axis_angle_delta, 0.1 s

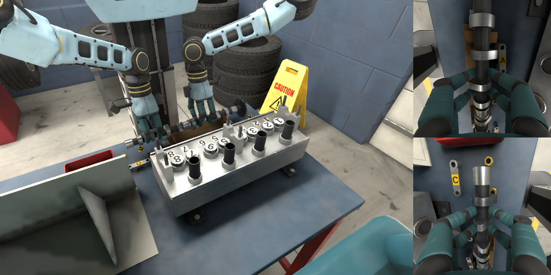R 256 -99 53, 21 0 -98, -98 -1 -21, 14, tips 19 -14 129, 19 16 130, -19 16 130, -19 -14 129. L 255 76 51, 21 0 -98, 98 0 21, 14, tips 19 14 130, 19 -15 130, -19 -15 130, -19 14 130. Base. Camera 796 -202 509, -66 35 -66, 48 88 0

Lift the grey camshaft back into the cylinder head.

right position: -0.1 0.0 0.9; gripper: 0.0; thumb: 0.0 1.8 -0.9; index: 0.0 -3.3 -2.0; middle: 0.0 -3.3 -2.0; ring: 0.0 3.1 -1.8
left position: -0.2 0.0 1.3; rotation: 0.01 -0.98 0.22 0.1; gripper: 0.0; thumb: 0.0 -2.0 -1.0; index: 0.0 3.4 -2.1; middle: 0.0 3.3 -2.0; ring: 0.0 -3.2 -2.0
base: 0.0 0.0 0.0
